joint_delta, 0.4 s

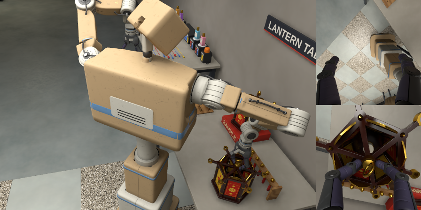R joints 39 80 -86 119 -50 -27 63, 176 -434 204, 0 0 -100, 57 82 0, 29, tips 0 -23 146, 0 23 147. L joints 132 38 -112 111 -84 32 -111, 352 280 544, 0 0 -100, 0 -100 0, 126, tips 0 75 146, 0 -74 147. Torso joints 733. Base. Camera -760 -415 1231, 71 33 -62, 44 -90 2

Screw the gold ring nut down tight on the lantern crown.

R500500500500500500500479t500523490i500466484 B500500500
